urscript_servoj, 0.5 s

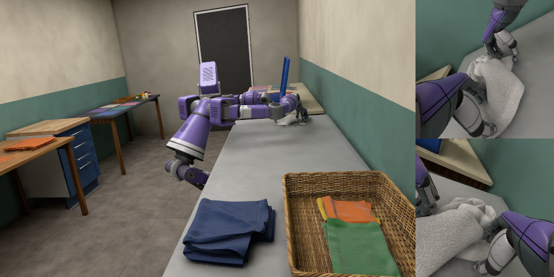R joints 118 48 -75 68 -109 60 -163, 707 -317 23, 0 1 -100, 100 7 0, 47, tips 15 16 124, 21 77 126, 4 79 125, -13 78 121. L joints 126 -5 -89 55 66 -60 41, 657 -163 25, 0 -1 -100, -90 44 0, 50, tips 15 -15 124, 21 -80 126, 4 -79 126, -13 -79 121. Torso joints 255. Base. Camera -1120 -1620 608, 57 77 -28, 78 -61 -12
servoj([2.0559, 0.8396, -1.3089, 1.1895, -1.8958, 1.0419, -2.8383]) # right
rq_move(129) # right
set_thumb([0.015, 0.016, 0.124]) # right
set_index([0.021, 0.077, 0.126]) # right
set_middle([0.004, 0.079, 0.125]) # right
set_ring([-0.013, 0.078, 0.121]) # right
servoj([2.1978, -0.0946, -1.5599, 0.9626, 1.1544, -1.0474, 0.7128]) # left
rq_move(123) # left
set_thumb([0.015, -0.015, 0.124]) # left
set_index([0.021, -0.080, 0.126]) # left
set_middle([0.004, -0.079, 0.126]) # left
set_ring([-0.013, -0.079, 0.121]) # left
set_torso([0.255])
set_base([0.000, 0.000, 0.0000])

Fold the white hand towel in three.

servoj([2.0510, 0.8316, -1.3116, 1.1754, -1.8946, 1.0388, -2.8442]) # right
rq_move(123) # right
set_index([0.021, 0.081, 0.126]) # right
servoj([2.1904, -0.1014, -1.5613, 0.9489, 1.1540, -1.0441, 0.7064]) # left
set_index([0.021, -0.078, 0.126]) # left
set_ring([-0.013, -0.080, 0.122]) # left
